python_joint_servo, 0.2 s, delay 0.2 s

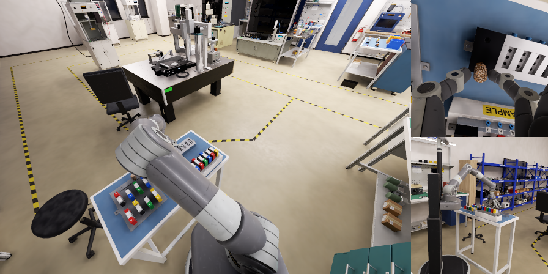R joints -59 50 -40 88 19 65 30, 583 322 80, 0 0 -100, 76 -65 0, 29, tips 0 -27 176, 30 124 157, 0 25 178, -30 122 160. Torso joints 796. Base. Camera 20 145 811, 69 -10 -72, -14 -99 0
arm.servo_j([-1.026, 0.871, -0.706, 1.541, 0.333, 1.142, 0.526])
arm.gripper.move(0.029)
arm.move_thumb(0.000, -0.027, 0.176)
arm.move_index(0.030, 0.124, 0.157)
arm.move_middle(0.000, 0.025, 0.178)
arm.move_ring(-0.030, 0.122, 0.160)
torso.move(0.796)
base.move(0.000, 0.000, 0.000)

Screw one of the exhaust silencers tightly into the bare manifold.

arm.servo_j([-0.890, 0.800, -0.491, 1.543, 0.154, 1.065, -0.184])
arm.move_index(0.030, 0.125, 0.157)
arm.move_middle(0.000, 0.024, 0.178)
arm.move_ring(-0.030, 0.126, 0.155)
